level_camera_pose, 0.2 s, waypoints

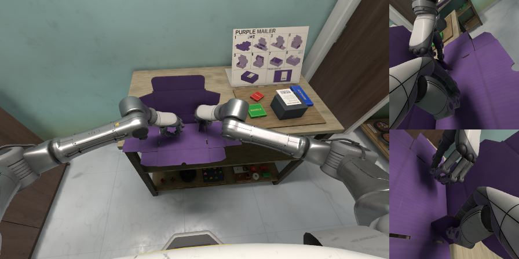R 34 613 510, -3 93 35, -93 -16 34, 0, tips 17 43 133, 18 55 135, 7 49 68, -11 47 60. L -98 613 441, 2 100 9, -93 5 -36, 0, tips 19 -52 126, 23 -63 131, 6 -70 132, -11 -81 132. Base. Head -5 52. Camera 1476, 0 79 61, 100 0 0
R508653377497593535407484534000t500500500i500500500m500500500r500500500 L476653360502600509407505464000t500500500i500500500m500500500r500500500 B500500500 E500500

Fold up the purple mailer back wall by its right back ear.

R509656377497594534407485534000t503529486i506471483r500501500 L477652357504599511411509456029t496523508i501491504m500494503r500501500
